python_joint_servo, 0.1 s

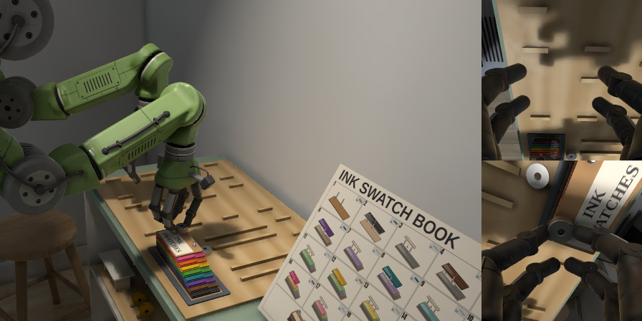R joints -11 -39 70 80 126 146 -69, 377 -120 812, -3 7 -100, -92 -40 0, 20, tips 18 -18 147, 18 18 146, -18 10 145, -18 -10 145. L joints -23 -34 77 71 118 150 -39, 396 64 843, 0 0 -100, 100 0 0, 69, tips 18 42 147, 18 -42 147, -18 -42 147, -18 42 147. Torso joints 658. Base. Camera -11 -1059 1368, 46 80 -38, 88 -48 5
right.servo_j([-0.194, -0.679, 1.218, 1.396, 2.203, 2.544, -1.208])
right.gripper.move(0.020)
right.move_thumb(0.018, -0.018, 0.147)
right.move_index(0.018, 0.018, 0.146)
right.move_middle(-0.018, 0.010, 0.145)
right.move_ring(-0.018, -0.010, 0.145)
left.servo_j([-0.402, -0.587, 1.337, 1.232, 2.063, 2.616, -0.674])
left.gripper.move(0.069)
left.move_thumb(0.018, 0.042, 0.147)
left.move_index(0.018, -0.042, 0.147)
left.move_middle(-0.018, -0.042, 0.147)
left.move_ring(-0.018, 0.042, 0.147)
torso.move(0.658)
base.move(0.000, 0.000, 0.000)

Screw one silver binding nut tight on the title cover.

right.servo_j([-0.192, -0.598, 1.075, 1.511, 2.176, 2.576, -0.710])
right.gripper.move(0.004)
right.move_thumb(0.019, -0.002, 0.140)
right.move_index(0.018, 0.000, 0.139)
right.move_middle(-0.018, -0.003, 0.138)
right.move_ring(-0.018, 0.003, 0.138)
left.servo_j([-0.403, -0.589, 1.337, 1.233, 2.063, 2.616, -0.674])
left.move_thumb(0.018, 0.043, 0.147)
left.move_middle(-0.018, -0.043, 0.147)
